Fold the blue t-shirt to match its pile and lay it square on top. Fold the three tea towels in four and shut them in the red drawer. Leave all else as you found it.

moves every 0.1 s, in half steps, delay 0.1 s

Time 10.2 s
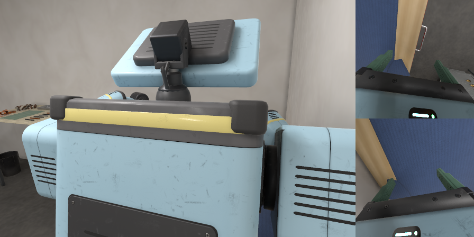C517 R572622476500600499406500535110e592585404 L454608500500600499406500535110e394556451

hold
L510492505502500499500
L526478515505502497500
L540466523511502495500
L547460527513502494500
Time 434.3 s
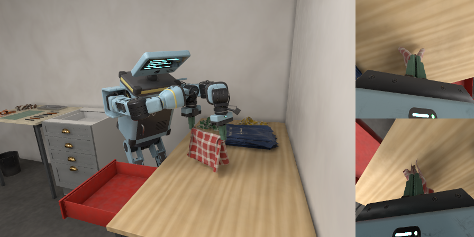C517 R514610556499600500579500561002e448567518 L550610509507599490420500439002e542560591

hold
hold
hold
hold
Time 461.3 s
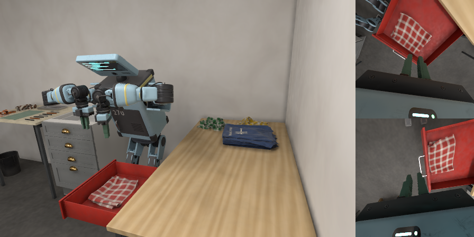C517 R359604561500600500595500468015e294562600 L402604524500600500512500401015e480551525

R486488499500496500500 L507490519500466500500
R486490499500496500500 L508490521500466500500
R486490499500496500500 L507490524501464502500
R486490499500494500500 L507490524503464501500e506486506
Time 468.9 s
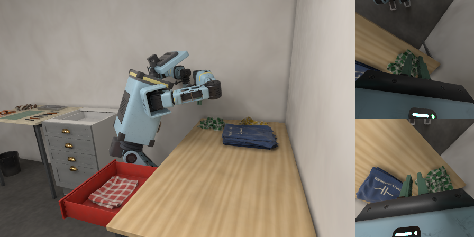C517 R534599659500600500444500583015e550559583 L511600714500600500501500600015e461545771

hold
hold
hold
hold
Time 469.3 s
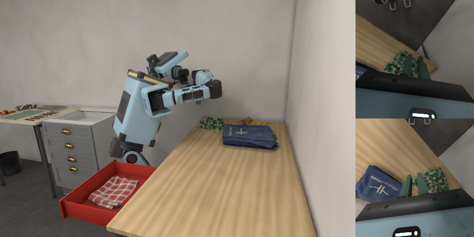C517 R533599661500600500442500582015e551559588 L509600716500600500498500600015e455545772

hold
hold
hold
hold
R499516522501496497505 L491498505500502500500
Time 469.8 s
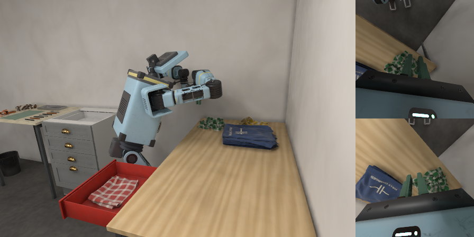C517 R533599661500600500442500582015e551559588 L509600716500600500498500600015e455545772

R496532543502490496500 L482494509500504500500
R493538549504488495500 L480494513500506500500
R494536548504490495500 L480494513500506500500
R498536546504490495500 L480494510500506500500
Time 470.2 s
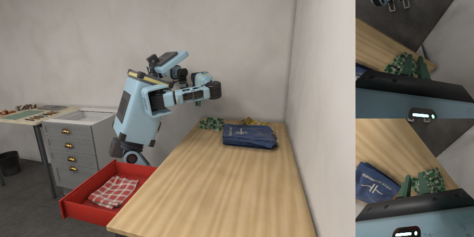C517 R532606670503600502437500577020e551562596 L505599718500600500502500600015e451546774

R498538543504490495500 L482494509500504500500
R497538542504490495500 L482496509500504500500
R497536542505490497500 L483496510500506500500
R499536540503492498500 L484498508500506500500
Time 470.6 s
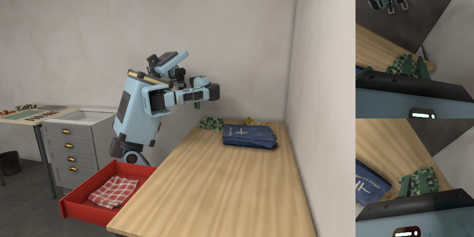C517 R532614679506600505431500572020e550567604 L501597720500600500506500600015e447546776

R502538538502492499500 L485498507500504500500
R503536536502492499500 L486498508500504500500
R503536536503492498500e492512526 L488500507498504501500
R504538533501492497500 L487500506498504501500
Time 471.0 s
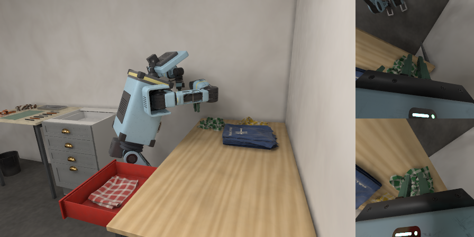C517 R532622688506600507427500568020e549571610 L498597722500600500509500600015e444547778

R504536533502492499500 L487500506500504500500
R504536533502492499500 L488500507500504500500
R504536530502492499500 L490500506500504500500
R504536530502492499500 L489500505500504500500
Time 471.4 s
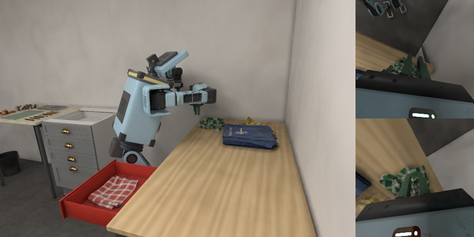C517 R533630694507599508423500564020e547574615 L496597723500600500512500599015e441548779

R504536530502492499500 L489500505500504500500
R503536528502492499500 L491500505500504500500
R505536527502494499500 L491500505500504500500
R507538526500494500500 L491500505501504502500
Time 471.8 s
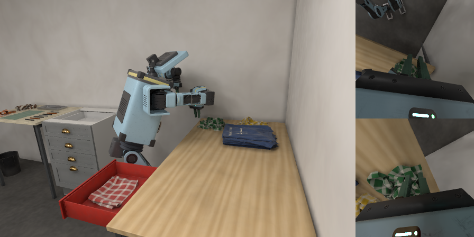C517 R534639702507599509419500558020e544580621 L493597725500600500515500599015e438549780

R507536526500494500500 L491500505501504502500
R506536525502494499500 L493500504500504500500
R505532520502494499500 L494500501
R505520511 L497500502500502500500
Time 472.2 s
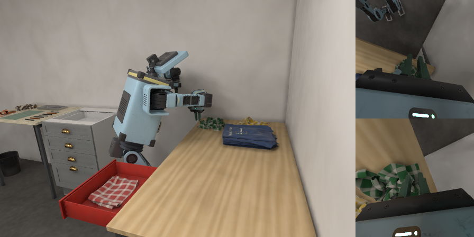C517 R535647707506599510416500554020e541584626 L491597726500600500518500598015e437549780

L500500500
R500500500
R500500500
R500502500
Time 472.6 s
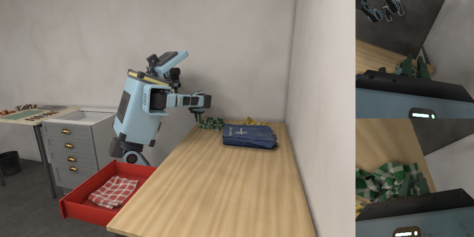C517 R535649708506599510416500554020e541585626 L491597726500600500519500598015e437549780

R498508501e499496503
R497516499
R497518499
R499520498500498500500
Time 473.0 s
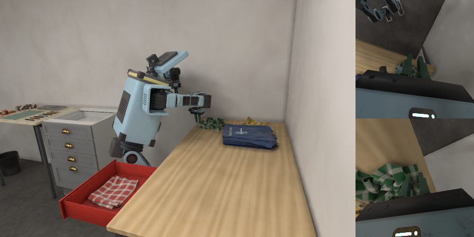C517 R535652708506599510416500554020e540586627 L491597726500600500519500598015e437549780

R500520500
R500522500
R500522500
R500518500
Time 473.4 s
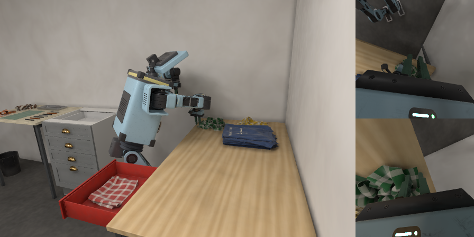C517 R535656708506599510415500553020e540588627 L491597726500600500519500598015e437549780

R500510500
hold
hold
R503502498500502500513
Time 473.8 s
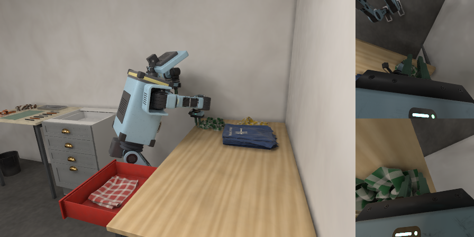C517 R535658708506599510415500553020e539589627 L491597726500600500519500598015e437549780

R505502497
R507502496
R507500496
R502500496
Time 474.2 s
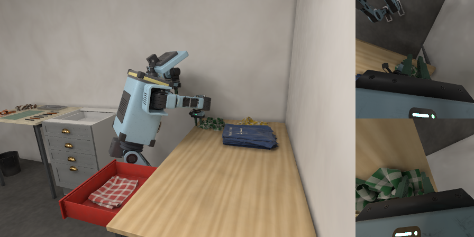C517 R536658707506599510416500554033e540589626 L491597726500600500519500598015e437549780

R500500500499500498500
hold
hold
hold
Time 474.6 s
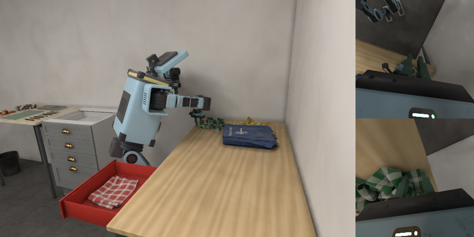C517 R536658707507599510416501554033e540589626 L491597726500600500519500598015e437549780

R500502500
R500506500
R500508500
R500506500
R500506500
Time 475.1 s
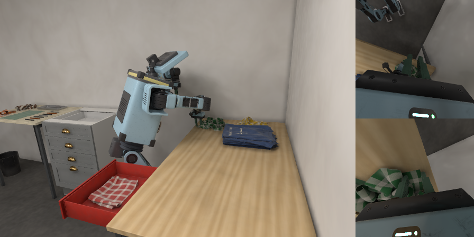C517 R536659707507599510416501554033e540590627 L491597726500600500519500598015e437549780

R500506500
hold
hold
R498504504500500500491
R495504503
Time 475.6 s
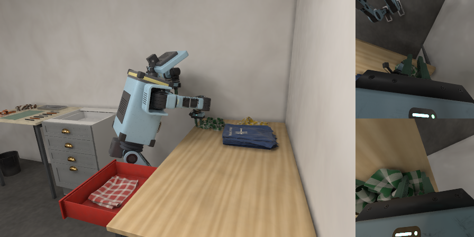C517 R536660708507599510416501554033e539590627 L491597726500600500519500598015e437549780

R493504504
R493504504500500500491
R491504505
R493504504500500500493
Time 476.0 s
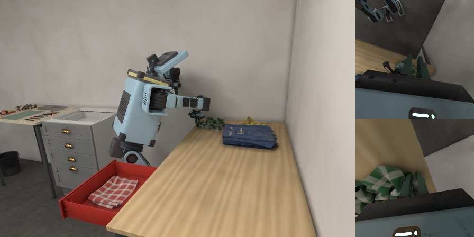C517 R535660709507599510416501554015e539590628 L491597726500600500519500598015e437549780

R491504505
R493504504500500500497
R494504501
hold
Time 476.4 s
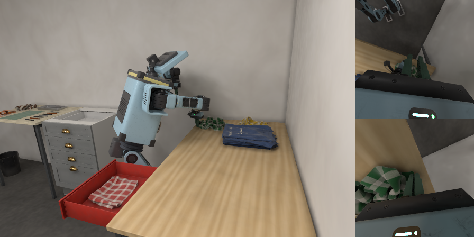C517 R533660709507599510416501554003e538590628 L491597726500600500519500598015e437549780

R498504501
R498504501498500501497
hold
hold
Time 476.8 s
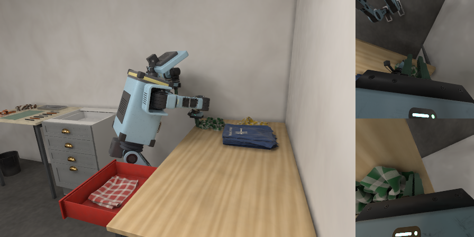C517 R533660709507599509416501554002e538590629 L491597726500600500519500598015e437549780

hold
R499494498501500502500
R498484497
R500474496
R499470494
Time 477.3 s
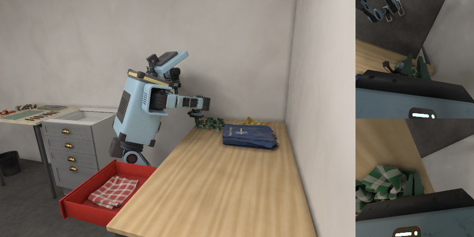C517 R533657709506599510416500554002e539590628 L491597726500600500519500598015e437549780

R499466491
R500464493
R500462493500498500500
R499460491
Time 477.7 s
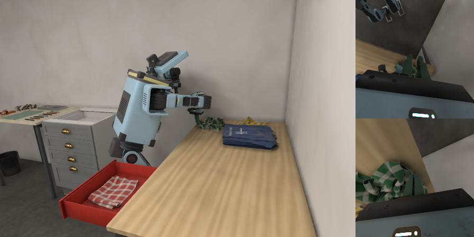C517 R533648707506599510415500553002e541585626 L491597726500600500519500598015e437549780

R500456488500498500500e512470488
R504450488498494501500
R505446485497492499500
R505442485497490499500
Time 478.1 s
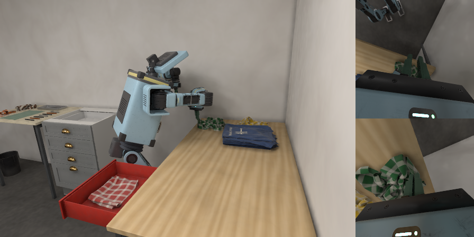C517 R534637704506599510413501550002e543579623 L491597726500600500519500598015e437549780

R507438484496488498500
R507436481495486499500
R506432480495484499500
R508430479495482499500e506454487
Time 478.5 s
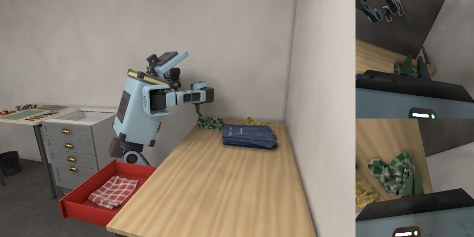C517 R535625701506600508409502542002e545573621 L491597726500600500519500598015e437549780

R510430478495482496500
R510428478495482496500
R508428479495482496500
R508430479495482496500
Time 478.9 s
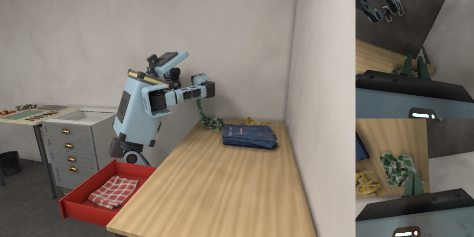C517 R537607695508600505404507527002e546561617 L491597726500600500519500598015e437549780

R507432477495482496500
R505432478495484496500
R505434478497486495500e496458486
R504434476497486495500e493444481
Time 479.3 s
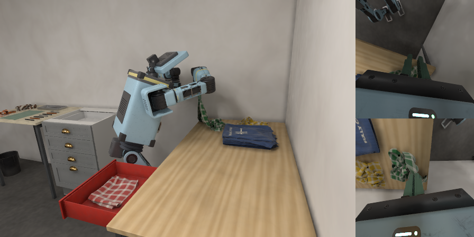C517 R539592691511599504402511514002e546553614 L491597726500600500519500598015e437549780

R503434477497484495500e492440479
R503436477497484495500e489448478
R503434475499484494500e487444475
R502436473499484494500e483440473
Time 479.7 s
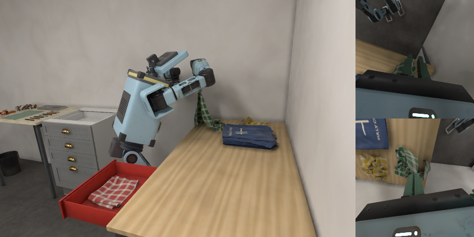C517 R540577685515599504401515502002e543540609 L491597726500600500519500598015e437549780

R500434474499484494500e479438473
R502434473499486494500e481448472
R502434473499484494500e484460477
R502434473499484494500
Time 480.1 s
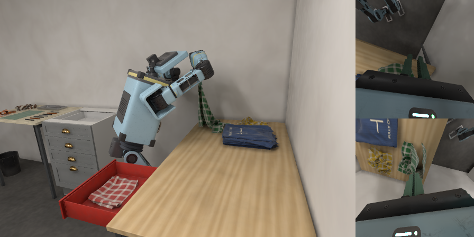C517 R540562679519598505402520490002e539529603 L491597726500600500519500598015e437549780

R501434471499484491500
R501432471499484491500
R498432471500484493500
R498434471500484493500
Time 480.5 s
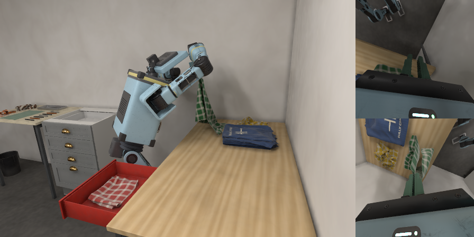C517 R540547673524597507406525478002e536523598 L491597726500600500519500598015e437549780

R500434469501482490500e483472473
R500434469501482490500
R499432468502484492500
R498438471502486492500
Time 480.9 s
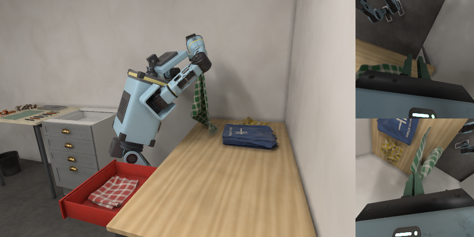C517 R540534667529595511411531467002e534519594 L491597726500600500519500598015e437549780

R500462481501490495500
hold
R500500500
hold
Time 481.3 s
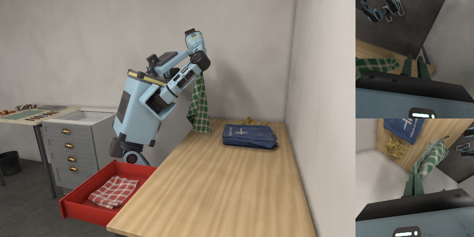C517 R540528663531594514414534462002e532517591 L491597726500600500519500598015e437549780

hold
hold
hold
hold
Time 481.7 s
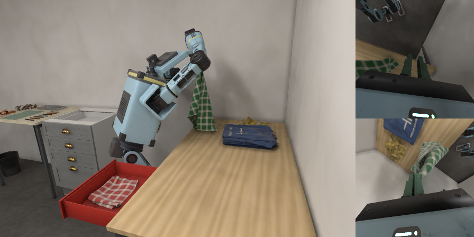C517 R540528663531594514414534463002e532517591 L491597726500600500519500598015e437549780

hold
hold
hold
hold
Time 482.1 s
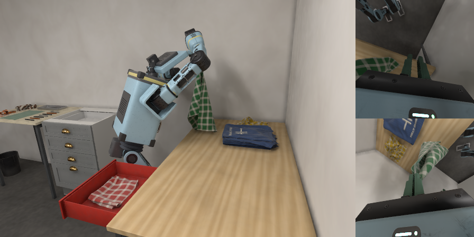C517 R540528663531594514414534463002e532517591 L491597726500600500519500598015e437549780

hold
hold
hold
hold
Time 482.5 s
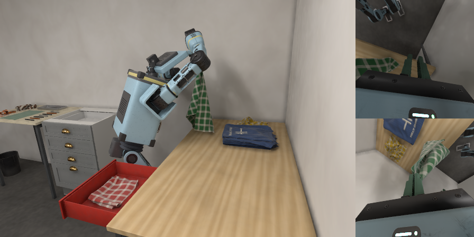C517 R540528663531594514414534463002e532517591 L491597726500600500519500598015e437549780

hold
hold
hold
hold
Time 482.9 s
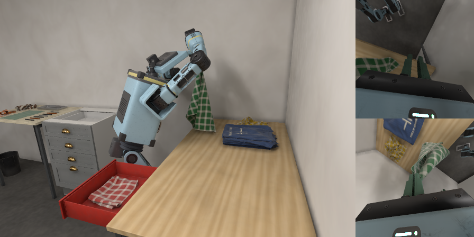C517 R540528663531594514414534463002e532517591 L491597726500600500519500598015e437549780

hold
hold
hold
hold
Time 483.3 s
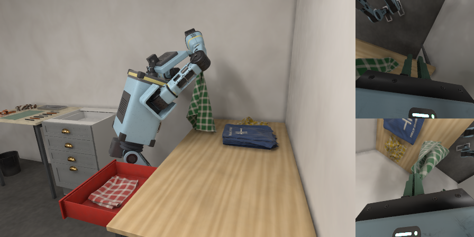C517 R540528663531594514414534463002e532517591 L491597726500600500519500598015e437549780

hold
hold
hold
hold
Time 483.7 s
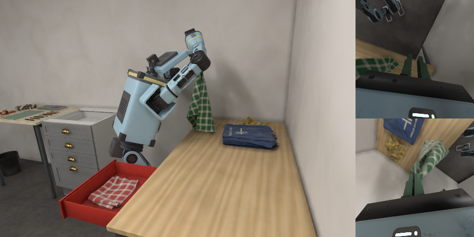C517 R540528663531594514414534463002e532517591 L491597726500600500519500598015e437549780

hold
hold
hold
hold
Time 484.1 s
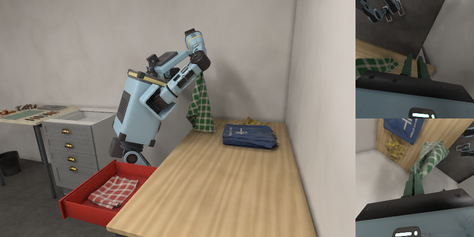C517 R540528663531594514414534463002e532517591 L491597726500600500519500598015e437549780

hold
hold
hold
hold
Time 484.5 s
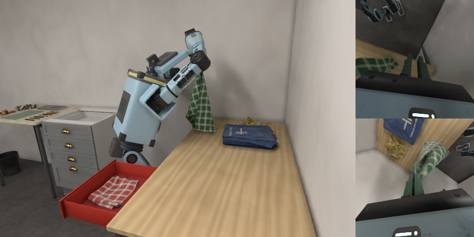C517 R540528663531594514414534463002e532517591 L491597726500600500519500598015e437549780

hold
hold
hold
hold
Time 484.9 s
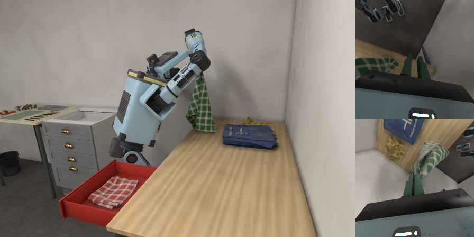C517 R540528663531594514414534463002e532517591 L491597726500600500519500598015e437549780

hold
hold
B500500496
B500500490
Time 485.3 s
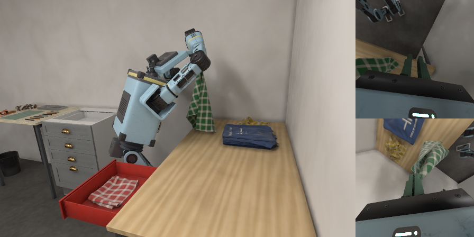C517 R540528663531594514414534463002e532517590 L492597725500600500519500598015e437549780

B501500482
L500500500 B501500475
B501500467
B501500460
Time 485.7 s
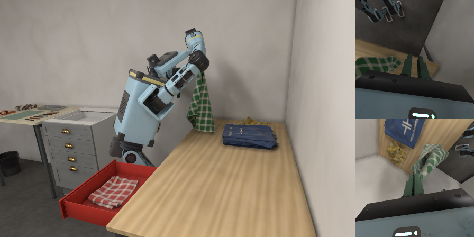C517 R542528655532594511411534469002e528517583 L498597721500600500527500596015e448549780

B501501454
B501501448
B502500442
B502500437
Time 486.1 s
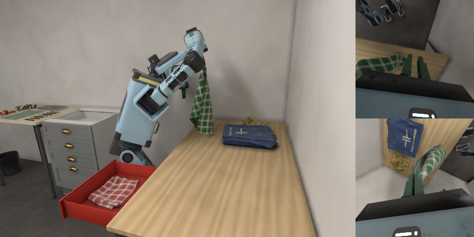C517 R543528638533594506407534484002e519517569 L511597710500600500542500591015e471549776

B502500433
B502500429
B502500425
B502501422
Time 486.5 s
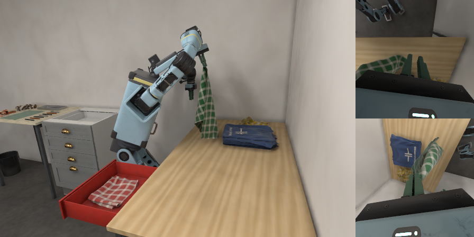C517 R542528613534594499406534504002e502517552 L525597691500600500561500580015e501549764

B502501420
B502500419
B502500419
B502500419
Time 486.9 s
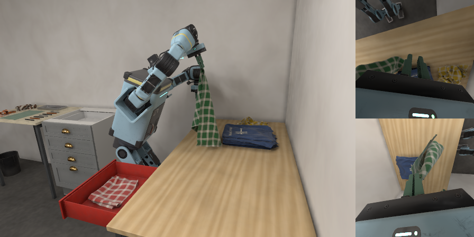C517 R533528587533594490410534528002e479517538 L536597666500600500578500562015e530549743

B502500419
B502501421
B502501424
B502500427
